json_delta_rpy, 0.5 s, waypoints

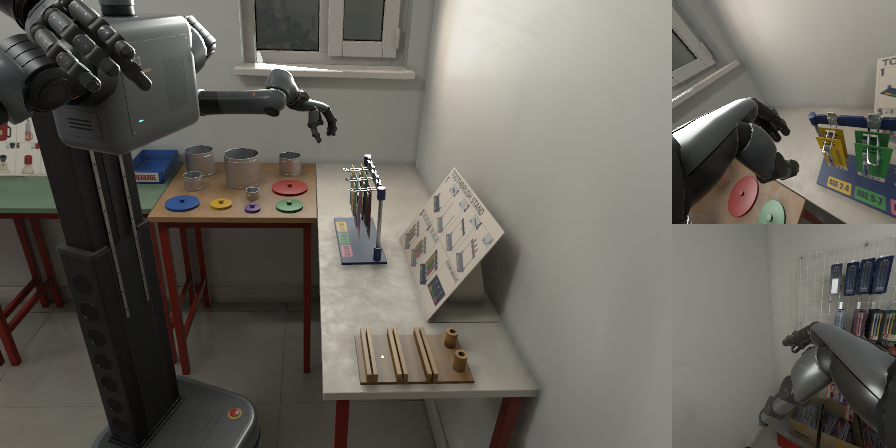R 393 -375 671, 75 11 -65, 45 -80 39, 96, tips 17 -13 122, 29 106 123, 6 107 125, -18 107 121. L 299 532 331, 27 7 -96, -35 -92 -17, 41, tips 17 -18 123, 26 -75 125, 6 -76 125, -13 -41 67. Base. Camera 794 -819 772, -28 84 -47, 94 33 3

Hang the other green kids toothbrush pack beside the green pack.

{"done": true}
